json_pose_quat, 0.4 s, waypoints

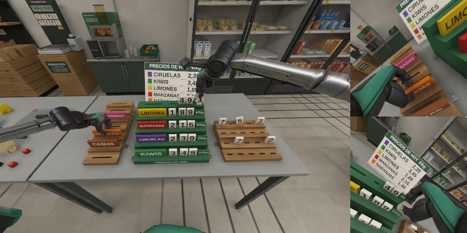R 590 -50 260, 6 3 -100, 99 11 6, 7, tips 15 35 124, 23 57 126, 6 57 126, -10 43 56, -22 42 51. L 484 401 94, 8 0 -100, -99 -13 -8, 21, tips 14 -29 124, 24 -65 125, 7 -65 125, -10 -40 66, -21 -39 60. Base. Head 6 38. Camera 116 9 544, 74 8 -67, 11 -99 -1
{"right": {"position": [0.590, -0.050, 0.260], "rotation": [0.011, 0.668, 0.744, 0.032], "gripper": 0.007, "thumb": [0.015, 0.035, 0.124], "index": [0.023, 0.057, 0.126], "middle": [0.006, 0.057, 0.126], "ring": [-0.010, 0.043, 0.056], "little": [-0.022, 0.042, 0.051]}, "left": {"position": [0.484, 0.401, 0.094], "rotation": [0.025, -0.752, 0.657, -0.030], "gripper": 0.021, "thumb": [0.014, -0.029, 0.124], "index": [0.024, -0.065, 0.125], "middle": [0.007, -0.065, 0.125], "ring": [-0.010, -0.040, 0.066], "little": [-0.021, -0.039, 0.060]}, "base": [0.000, 0.000, 0.000], "head": [0.106, 0.662]}

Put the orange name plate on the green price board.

{"right": {"position": [0.630, 0.059, 0.283], "rotation": [0.014, 0.667, 0.744, 0.036], "gripper": 0.000, "thumb": [0.017, 0.050, 0.119], "index": [0.022, 0.048, 0.122], "middle": [0.005, 0.050, 0.122], "ring": [-0.010, 0.042, 0.056], "little": [-0.021, 0.042, 0.051]}, "left": {"rotation": [0.025, -0.752, 0.658, -0.030], "gripper": 0.022, "ring": [-0.010, -0.040, 0.065]}}
